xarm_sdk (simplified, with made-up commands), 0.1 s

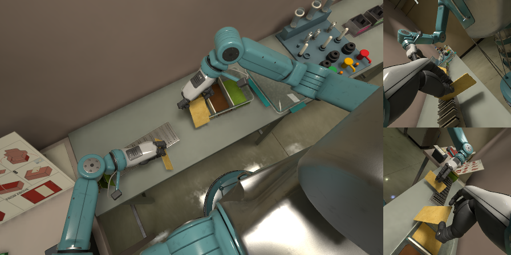R 422 95 151, 0 -2 -100, -5 100 -2, 33, tips 15 14 109, 16 79 109, 6 44 66. L 331 269 86, 3 -38 -92, -10 92 -38, 0, tips 15 -40 125, 21 -53 126, 4 -56 125. Base. Camera 134 204 786, 32 -9 -94, -40 -91 -5
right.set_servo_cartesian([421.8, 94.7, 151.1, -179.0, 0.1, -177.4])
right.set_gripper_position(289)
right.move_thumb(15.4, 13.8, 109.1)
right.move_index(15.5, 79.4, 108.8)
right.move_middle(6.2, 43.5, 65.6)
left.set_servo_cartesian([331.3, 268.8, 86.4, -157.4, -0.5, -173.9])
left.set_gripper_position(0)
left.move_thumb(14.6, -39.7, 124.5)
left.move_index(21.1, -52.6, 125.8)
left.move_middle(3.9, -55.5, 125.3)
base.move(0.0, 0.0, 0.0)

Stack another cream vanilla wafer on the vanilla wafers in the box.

right.set_servo_cartesian([459.8, 75.2, 152.1, -178.0, 0.4, -179.9])
right.set_gripper_position(155)
right.move_thumb(15.4, 18.1, 108.4)
right.move_index(15.7, 75.9, 108.1)
right.move_middle(6.2, 43.6, 65.5)
left.set_servo_cartesian([320.5, 216.8, 85.3, -150.3, -0.5, -174.5])
left.move_thumb(15.2, -45.5, 122.7)
left.move_index(20.6, -47.7, 124.6)
left.move_middle(4.0, -54.4, 124.8)
base.move(-0.2, -0.1, 0.0)
